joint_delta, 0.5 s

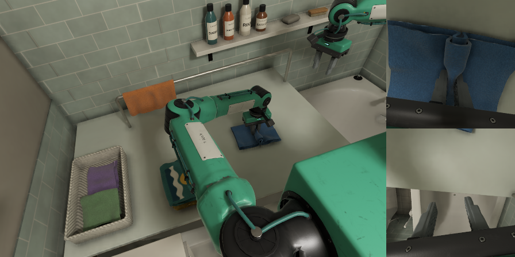R joints 120 50 -119 102 -73 82 -59, 582 -299 285, 0 0 -100, 97 26 0, 45. L joints 83 7 -108 78 87 -70 66, 590 -48 19, -1 0 -100, 11 99 0, 11. Torso joints 697. Base. Camera 4 320 820, 66 -10 -74, -29 -95 -13

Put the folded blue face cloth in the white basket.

R500500500500500500500500 L498499499499499500502494 B500500500
